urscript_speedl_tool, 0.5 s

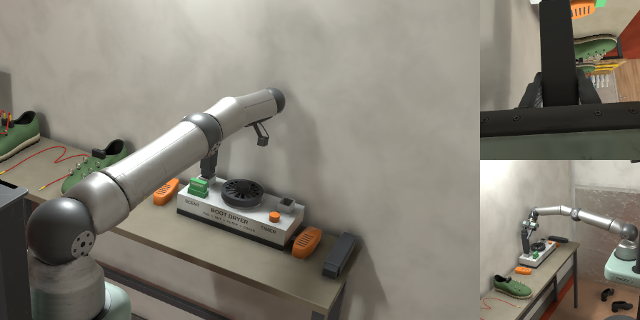R -10 739 1565, -68 65 34, -44 1 -90, 43. Base. Camera 975, 5 46 89, 100 -10 0

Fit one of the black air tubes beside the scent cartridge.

speedl(in_tool([0.017, 0.000, 0.015, 0.00, 0.00, 0.00]), a=5)
rq_move(178)
set_base([0.000, 0.000, 0.000])
